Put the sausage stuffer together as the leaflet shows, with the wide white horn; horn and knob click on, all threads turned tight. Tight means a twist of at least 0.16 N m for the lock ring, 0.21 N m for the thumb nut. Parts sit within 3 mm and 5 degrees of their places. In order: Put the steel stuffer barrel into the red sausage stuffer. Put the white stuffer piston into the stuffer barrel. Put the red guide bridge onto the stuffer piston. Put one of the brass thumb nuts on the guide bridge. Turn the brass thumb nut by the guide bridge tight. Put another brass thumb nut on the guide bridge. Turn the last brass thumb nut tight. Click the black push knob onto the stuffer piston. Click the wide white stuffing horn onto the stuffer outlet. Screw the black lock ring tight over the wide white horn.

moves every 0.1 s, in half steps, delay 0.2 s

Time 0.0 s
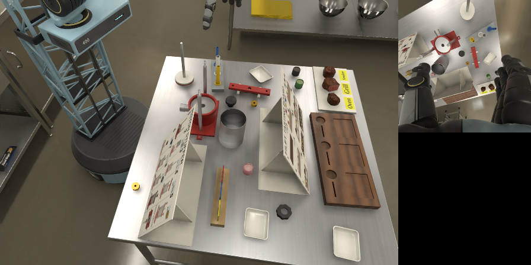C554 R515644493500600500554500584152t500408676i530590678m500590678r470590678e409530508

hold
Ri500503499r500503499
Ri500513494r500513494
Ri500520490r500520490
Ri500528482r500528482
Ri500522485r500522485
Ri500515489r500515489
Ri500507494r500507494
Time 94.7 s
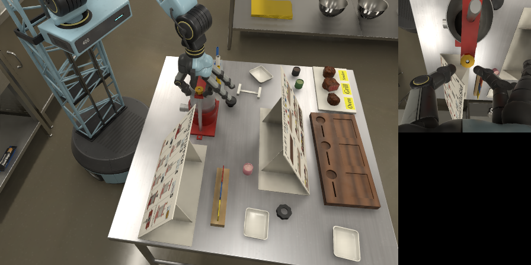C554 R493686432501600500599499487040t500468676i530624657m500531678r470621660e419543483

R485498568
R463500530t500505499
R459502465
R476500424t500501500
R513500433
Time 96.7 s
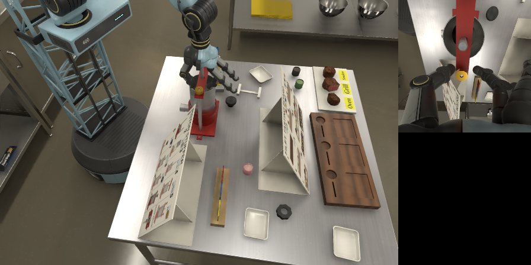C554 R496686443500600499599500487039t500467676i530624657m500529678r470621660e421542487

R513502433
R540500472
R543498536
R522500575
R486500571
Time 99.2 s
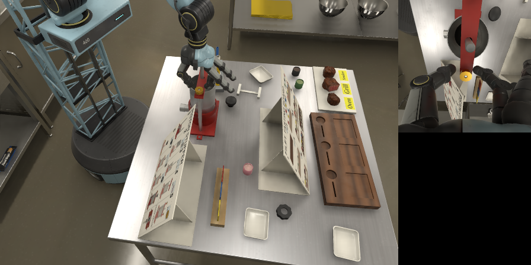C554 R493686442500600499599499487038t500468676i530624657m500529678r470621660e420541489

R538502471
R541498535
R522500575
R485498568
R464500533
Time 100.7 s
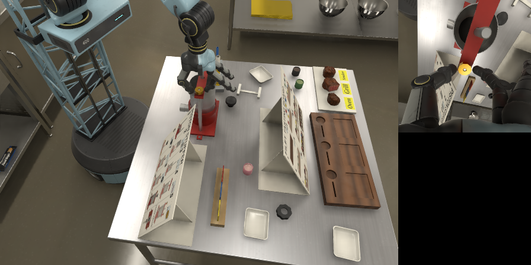C554 R495686437500600500599500513034t500471676i530624657m500529678r470621661e419543483

Rt500503499m500495499
Rt500510496i500496504m500482494r500501499
Rt500519492i500493506m500469487r500498502
Rt500526488i500493506m500463482r500495504
Rt500525489i500492506m500465483r500493505
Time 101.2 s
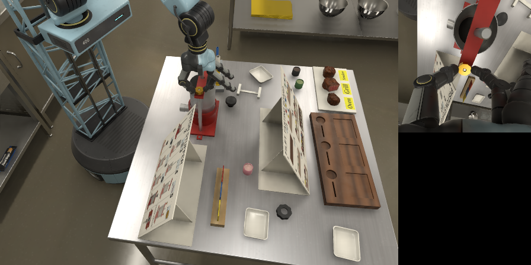C554 R495687437501600500599499512025t500475675i530623658m500523677r470619662e419543483

Rt500526489i500492506m500464483r500493505
Ri500492506r500493505
Ri500492505r500492505
R500498500500502500500i500492505
R500498500500516500500i500492505
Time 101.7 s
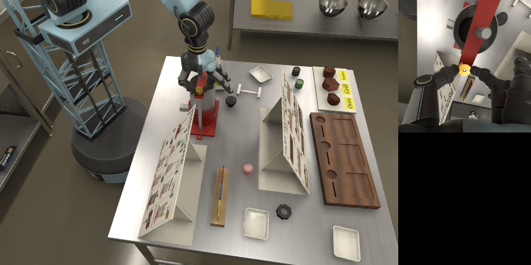C554 R495687437501600500599499512023t500476675i530612667m500522676r470611668e419543483

R500498500500530500500i500492505r500495503
R500498500500538500500
R501498498500540500500
R501498498499540502500
R500498500499542502500
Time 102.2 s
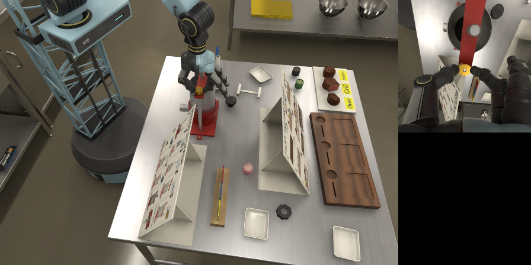C554 R495687437501600500600499492023t500476675i530600675m500522676r470602674e420543485

R500498500500542500500
R500498500500538500500
R501498498500524500500
hold
R500498500500504500500
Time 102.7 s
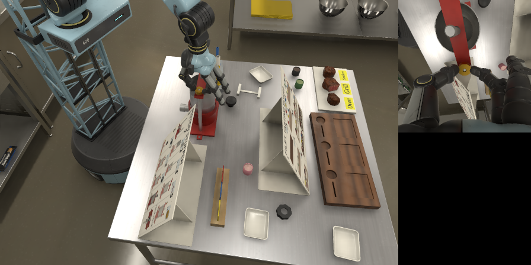C554 R495687437501600500592499461023t500476675i530599675m500522676r470601674e422543488

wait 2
R500496500t500520492m500473488
Rt500507498m500490497
Rt500499500m500500501
R500494500m500501500
Rt500500499
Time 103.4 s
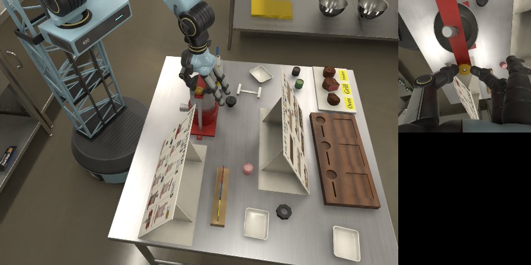C554 R495687437501600500590499457024t500475675i530599675m500523677r470601674e422543489

R500492500t500500499m500500499
R500474500t500498499m500502499
R502450501t500498500i500502499m500501500r500502499
R505422506499502502500t500494501i500510494m500506501r500509495
R516408516497504500500t500491501i500514491m500509501r500513491
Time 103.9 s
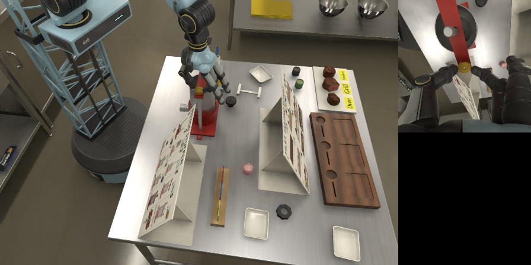C554 R495683437500600500590499456028t500473675i530599675m500525676r470601674e421542489

R536414538495510504500t500488501i500514491m500512501r500516489
R556430560493514507500t500487501i500514490m500513501
R573458577490516507500t500488500i500512490m500512500
R580482584490518507500i500509493m500508500
R579508586490518507500r500505496
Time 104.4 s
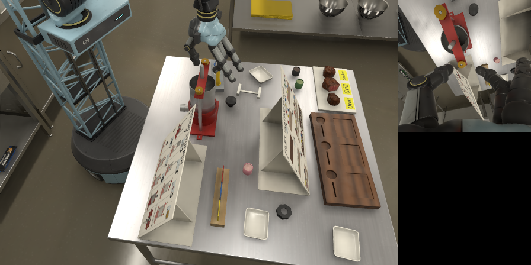C554 R504663446498600496586499450055t500460676i530617663m500538678r470616664e417537499

R579528582490518507500r500505496
R569556575493518507500i500501499r500505496
R559576562493518507500r500504496
R545594547493518507500
R536604538490518507500
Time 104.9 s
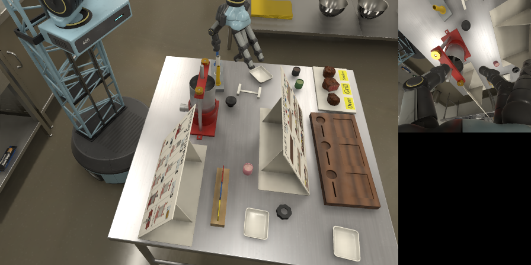C554 R523669466490599488577500436067t500454676i530624657m500544678r470622659e432543509

R527612531490518507500
R521614522493518507500
R516616516493518507500
R512616511493518507500
R509618509493516507500
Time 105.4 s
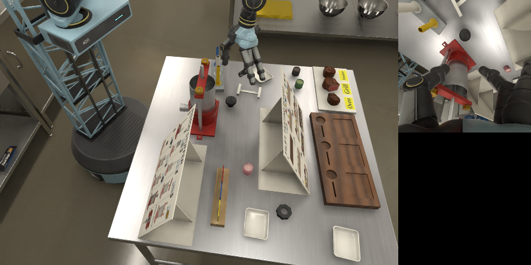C554 R530693474481597484566501425067t500454676i530625657m500544678r470624657e453561516

R507616507494516508500
R505608504495512506500
R502596501496508502500
R500572500
R498548499
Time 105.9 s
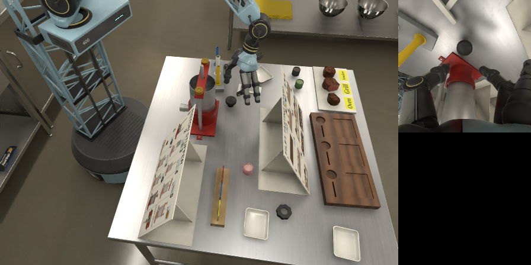C554 R532725476471594482554501416067t500454676i530625657m500544678r470624657e469583518

R500522500
R500506500500500500500
hold
hold
R497514500
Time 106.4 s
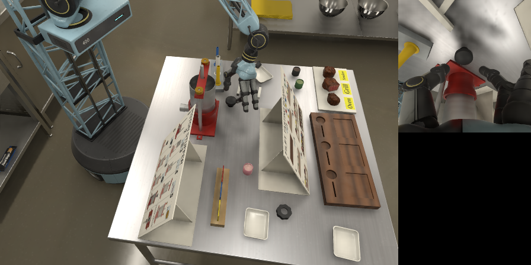C554 R532734476471594482553500415067t500454676i530625657m500544678r470624657e473590518

R497528500t500502500m500499500
R499538502t500505500m500495500
R499538502
R499530502t500505500m500495500
R499524502t500505500m500495500
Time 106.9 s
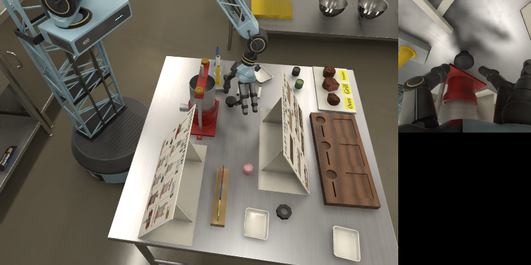C554 R532740477470594482553500415063t500456676i530625657m500542678r470624657e474594518

R500512500t500505500m500495500
R500506500t500505500m500495500
Rt500505500m500495500
R500502500t500505500m500495500
R500500500t500501500m500495500
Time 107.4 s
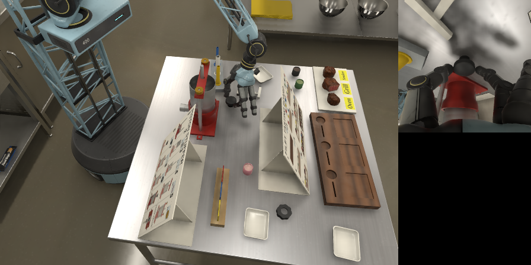C554 R532744477471594482553500415049t500462676i530625657m500535678r470624657e476597518

R500498500t500509498i500497502m500486497r500497502
Rt500520494i500493506m500471490r500493506
R498496499t500529490i500493506m500459482r500492506
R498492499i500492506r500492506
R500488500t500529490i500492506m500459482r500492506
R500484500i500492506r500492505
R500480500i500492505r500492505
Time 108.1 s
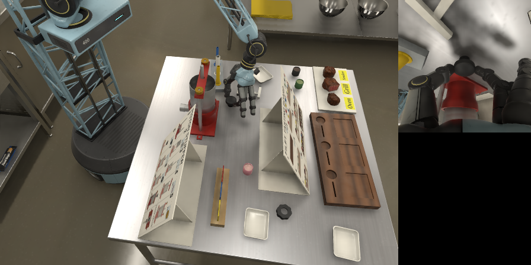C554 R532744477471594482553500415043t500465675i530617663m500531678r470616663e476597518

R500476500i500492505r500492505
R500476500i500492505r500493504
R500478500i500492505r500493504
R500482500i500492504r500493504
hold
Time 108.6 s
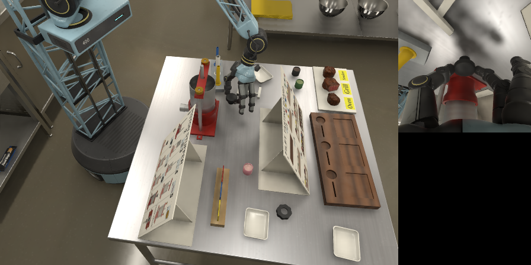C554 R532739477471594482553500415042t500466675i530606670m500532678r470606670e474593518

Rr500494503
Ri500497501
hold
R498494499
R500472500501498498500
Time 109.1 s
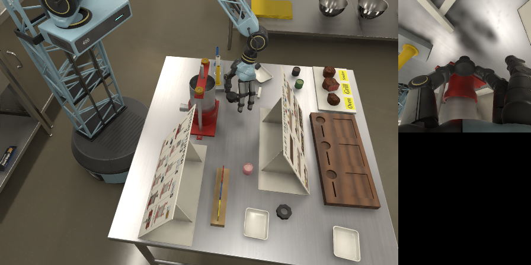C554 R532737477471594482553500415042t500466675i530597675m500532678r470596675e473592519

R501444498
R505414496500496500500
R508396496500494500500
R515386496500492500500
R516384494500492500500
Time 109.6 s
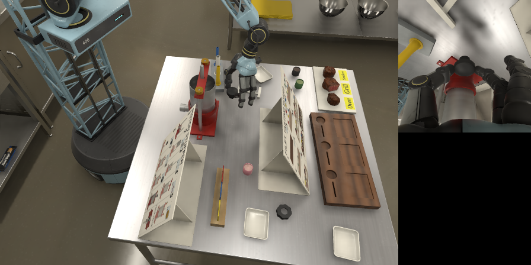C554 R532727476472594482554500416042t500466675i530595676m500532678r470595676e470585519

R520384492499492502500
R523386492499492502500
R526386491499492502500
R526386491500490500500
R527388490502490501500
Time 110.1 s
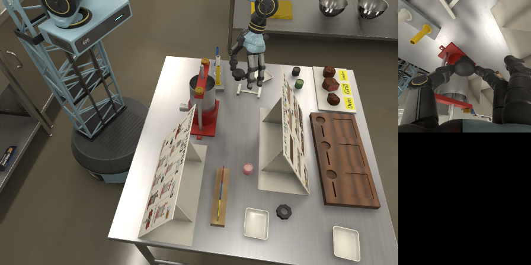C554 R536700475474594479560499420042t500466675i530595676m500532678r470595676e462571520

R530388489500492500500
R531390488499492502500
R531388488499492502500
R530392489500492500500
R529400487500494500500
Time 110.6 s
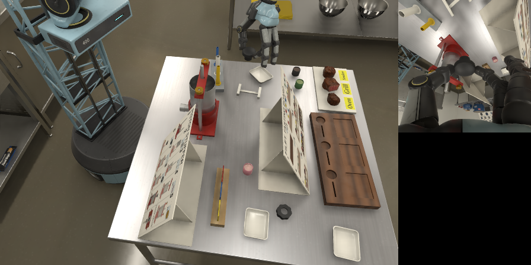C554 R544671473476594477566499425042t500466675i530595676m500532678r470595676e456564519

R524420490
R519442494499498502500
R510470497
hold
hold
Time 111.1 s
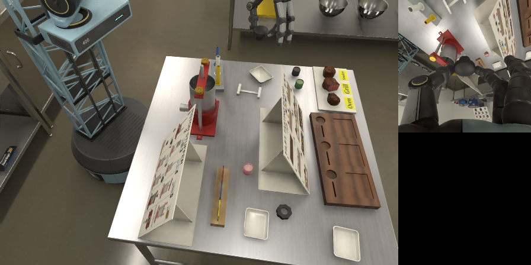C554 R551645470477594476570499429042t500466675i530595676m500532678r470595676e456564517

hold
B499500499
R500500500 B493500496
B480500489
B465501481
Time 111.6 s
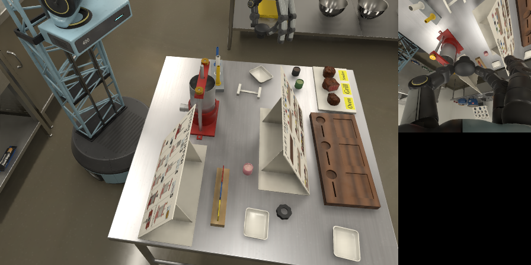C554 R551644470476594475570499429042t500466675i530595676m500532678r470595676e456565517

B453501474
R495496496 B444502469
B438502466
B436502465
R499496502501500498500 B438502467
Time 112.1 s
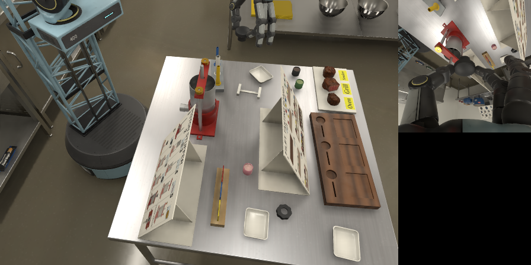C554 R534644466475594477566499425042t500466675i530595676m500532678r470595676e440565519

B444502469
B453501474
R501502498 B466501482
R503502502 B480500490
hold
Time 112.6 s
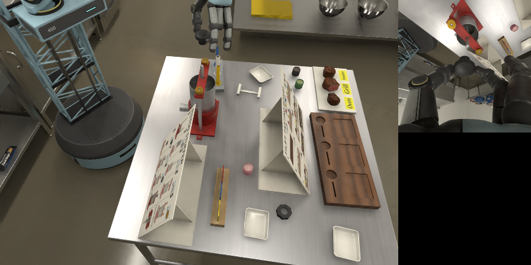C554 R497644462473594481556499417042t500466675i530595676m500532678r470595676e413565525

hold
hold
hold
hold
hold
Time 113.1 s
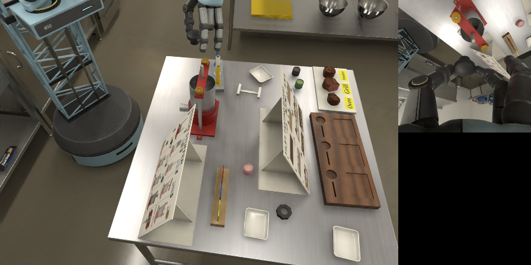C554 R492644462472594481554499416042t500466675i530595676m500532678r470595676e409565528

R507522493500494500500
R515546489500488500500
R524570483500480500500
R526576481500478500500
R521564485500484500500
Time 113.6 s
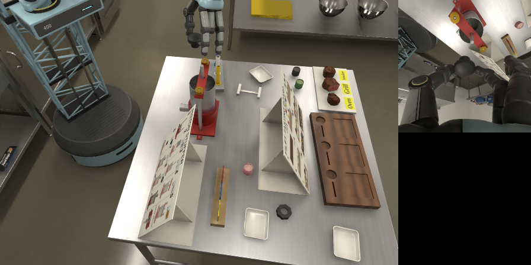C554 R493647461473594480556499417042t500466675i530595676m500532678r470595676e410567527

R515544489500492500500
R509520494
hold
hold
R497500500
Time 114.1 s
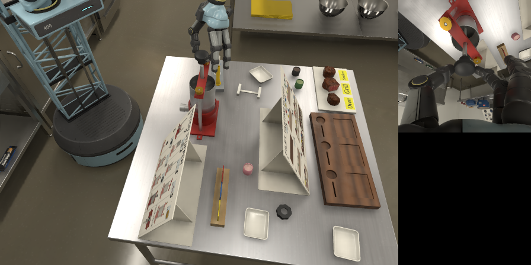C554 R498662457475594477566500425042t500466675i530595676m500532678r470595676e414574524

hold
hold
R500502500
R500508503
R500512503
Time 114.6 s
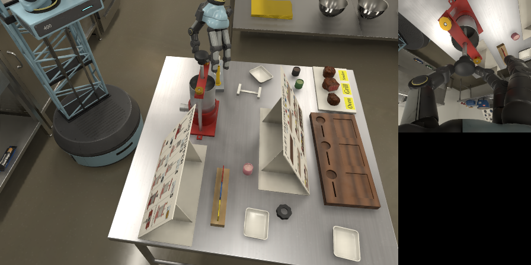C554 R498662457475594477566500425042t500466675i530595676m500532678r470595676e414573524

R500510503498500499500
R500510500
R499510502
R497512500
R498510499
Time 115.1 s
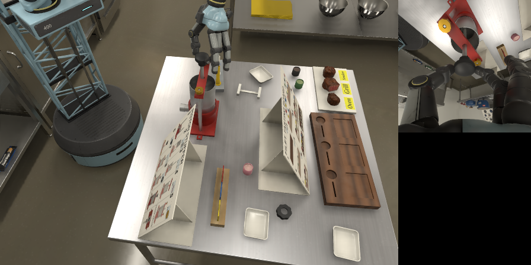C554 R498665458476594477566499425042t500466675i530595676m500532678r470595676e415574525

R500510500
R500510500
R500506500
Rt500527491m500458481r500499501
hold
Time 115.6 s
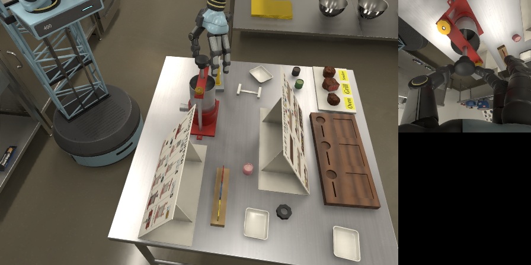C554 R498668458475594477566499425042t500466675i530595676m500532678r470595676e415574525

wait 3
R499498502
hold
hold
R500500500
hold
hold
R500504500
R500508500
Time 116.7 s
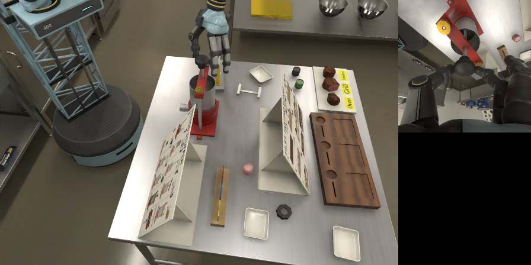C554 R498668458476594477566499425042t500466675i530595676m500532678r470594677e415574525

R500512500
R500512500503500500500
R498512499
R498510499
R499514502
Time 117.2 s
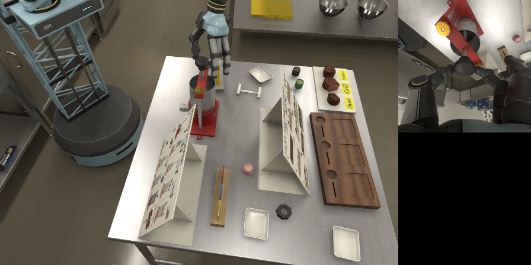C554 R498670458476594477566499425042t500466675i530595676m500532678r470594677e415575524

R500520500
R500522500
R500524500t500528491m500459483
R500524500
hold
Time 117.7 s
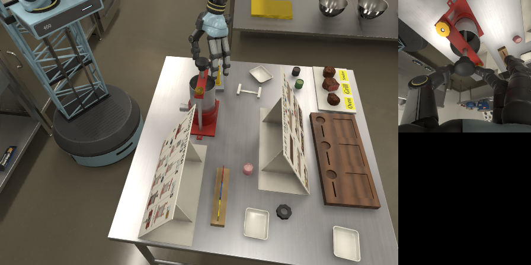C554 R498671458476594477566499425042t500466675i530595676m500532677r470594677e416575524

R500520500
R500512500
R500508500
R500502500
R500496500
R500492500
hold
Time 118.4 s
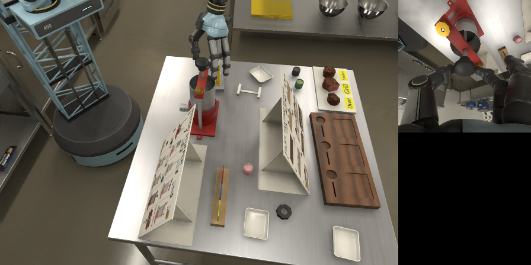C554 R498671458476594478566499425042t500466675i530595676m500532677r470594677e416575524

hold
hold
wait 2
R499498502
R499502502
R500504500
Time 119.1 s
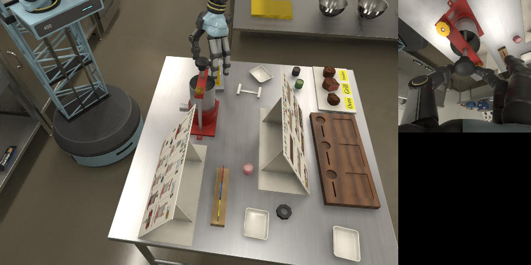C554 R498670458476594478566499425042t500466675i530595676m500532678r470594677e415575524

R500504500t500521493m500468488
Rt500507498m500488497
R500502500t500499500m500500501
Rm500501500
R500500500
Rt500500499m500501500
R500496500t500498500m500502500
R498476499t500493500i500510495m500507500r500510495
R500454503t500503500i500529481m500494499r500530481
